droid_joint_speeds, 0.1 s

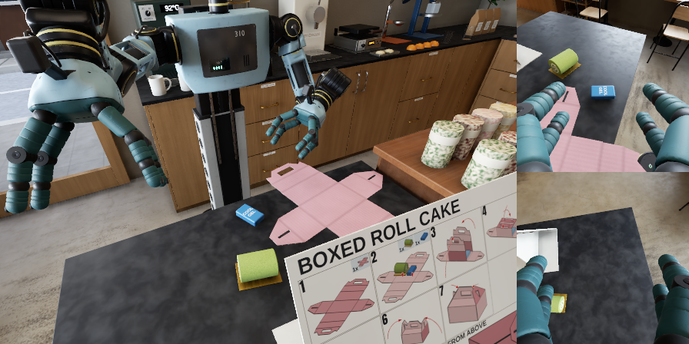R joints 86 28 -34 47 -143 87 -79, 720 -381 342, 59 -11 -80, -18 -98 0, 112, tips 19 -66 131, 19 66 131, -19 66 131, -19 -66 131. L joints 19 11 -15 113 -119 79 -123, 488 4 175, 28 -83 -47, -93 -35 7, 81, tips 19 50 132, 19 -47 133, -19 -47 133, -19 47 133. Torso joints 727. Base. Camera 1009 -309 522, -74 32 -59, 43 90 -4

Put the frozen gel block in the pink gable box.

[0.00, 0.00, 0.00, 0.01, 0.00, 0.00, 0.00, 0.00, 0.000, 0.000, 0.000, 0.000, 0.000, 0.000, 0.000, 0.000, 0.000, 0.000, 0.000, 0.000, 0.57, -0.52, -0.78, -0.79, -0.90, 0.11, 0.51, 0.25, 0.000, 0.068, -0.005, 0.000, -0.104, -0.009, 0.000, -0.104, -0.009, 0.000, 0.104, -0.009, -0.001, 0.000, 0.000, 0.00]
